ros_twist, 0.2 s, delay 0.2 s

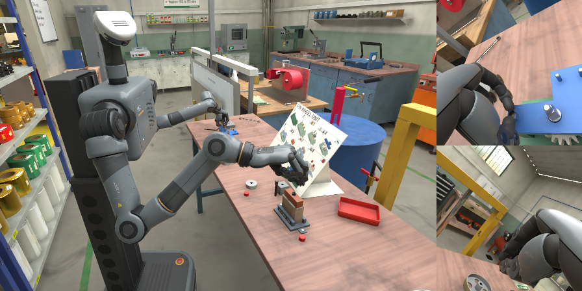R 607 -339 1117, 63 -13 -77, 75 -16 64, 0, tips 17 41 123, 24 53 125, 6 50 124, -13 41 61. L 397 587 891, -1 0 -100, -67 -75 0, 0, tips 17 -33 108, 25 -56 110, 6 -45 64, -14 -43 57. Base. Camera 426 -886 1485, -3 90 -44, 100 3 -3

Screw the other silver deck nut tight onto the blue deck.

right_twist: {linear: {x: 0.000, y: 0.000, z: 0.000}, angular: {x: 0.00, y: 0.00, z: 0.00}}
right_gripper: {position: 0.000}
right_thumb: {thumb_x: 0.000, thumb_y: 0.000, thumb_z: 0.000}
right_index: {index_x: 0.000, index_y: 0.000, index_z: 0.000}
right_middle: {middle_x: 0.000, middle_y: 0.000, middle_z: 0.000}
right_ring: {ring_x: 0.000, ring_y: 0.000, ring_z: 0.000}
left_twist: {linear: {x: 0.002, y: 0.001, z: -0.001}, angular: {x: 0.00, y: 0.02, z: -0.66}}
left_gripper: {position: 0.000}
left_thumb: {thumb_x: 0.000, thumb_y: 0.000, thumb_z: 0.000}
left_index: {index_x: 0.000, index_y: 0.000, index_z: 0.000}
left_middle: {middle_x: 0.000, middle_y: 0.000, middle_z: 0.000}
left_ring: {ring_x: 0.000, ring_y: 0.000, ring_z: 0.000}
cmd_vel: {linear: {x: 0.000, y: 0.000}, angular: {z: 0.00}}
